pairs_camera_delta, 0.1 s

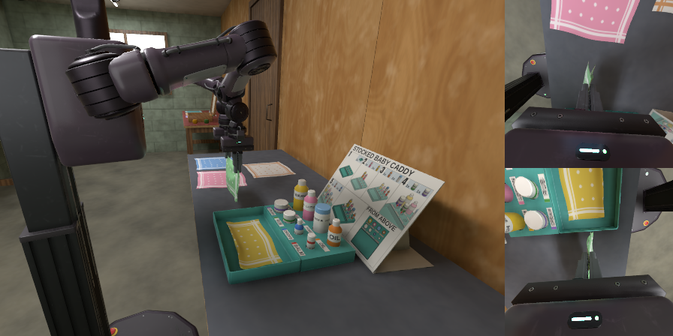R -55 5 930, -1 95 32, -96 8 -27, 2. L -108 -56 1106, -1 95 32, 96 -8 26, 2. Base. Camera 493, 1 -95 -32

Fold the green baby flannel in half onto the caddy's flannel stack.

R: position x=+1 y=+1 z=+2 rotation rx=-0.2 ry=-0.1 rz=+0.1 grip=-2 | L: position x=+1 y=+1 z=+3 rotation rx=-0.2 ry=+0.0 rz=+0.0 grip=-2 | base forward=-6 left=-3 turn_left=+0.0
